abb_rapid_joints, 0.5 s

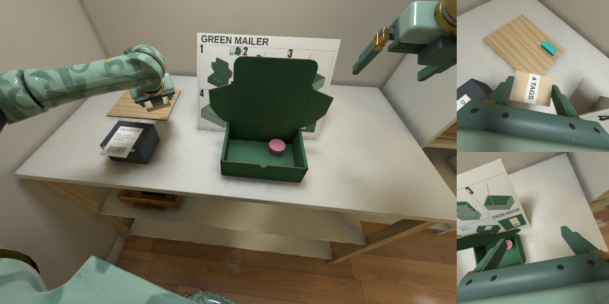R joints 126 36 -97 93 114 -92 -101, 621 -160 292, 49 6 -87, 13 -99 0, 110. L joints 88 61 -81 105 77 -106 -57, 588 415 113, 46 44 -78, 70 -72 1, 75. Torso joints 245. Base. Camera 179 25 474, 60 21 -77, 33 -94 0
T_ROB_R: MoveAbsJ [126.3,35.6,-97.0,93.5,114.4,-92.1,-100.7], vmax, fine, tool0;
T_ROB_R: g_MoveTo 110.0;
T_ROB_L: MoveAbsJ [87.8,61.4,-80.7,105.4,77.1,-105.8,-57.0], vmax, fine, tool0;
T_ROB_L: g_MoveTo 74.7;
Set_torso [245.4];
Set_base [0.0,0.0,0.0];

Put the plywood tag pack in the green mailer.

T_ROB_R: MoveAbsJ [126.5,35.6,-96.9,93.5,114.5,-92.2,-100.6], vmax, fine, tool0;
T_ROB_L: MoveAbsJ [90.9,59.4,-85.7,128.0,83.8,-119.9,-40.1], vmax, fine, tool0;
T_ROB_L: g_MoveTo 64.7;
Set_torso [244.2];
